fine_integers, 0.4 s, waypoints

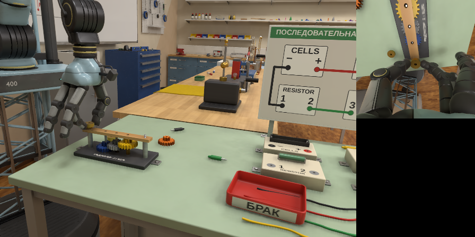R 581 -1 915, -1 0 -100, 18 -98 0, 23, tips 0 -24 176, 30 103 171, 0 22 178, -30 106 171. Camera 1235 -385 1148, -62 73 -29, 76 65 3
58058,-124,91463,31281,2787,-168,2258,0,-2422,17573,3034,10340,17134,0,2165,17769,-3034,10590,17127

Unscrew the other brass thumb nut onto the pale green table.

58039,-189,91540,27916,14472,-111,774,0,-1425,17268,3034,9438,17608,0,716,17226,-3034,10096,17342
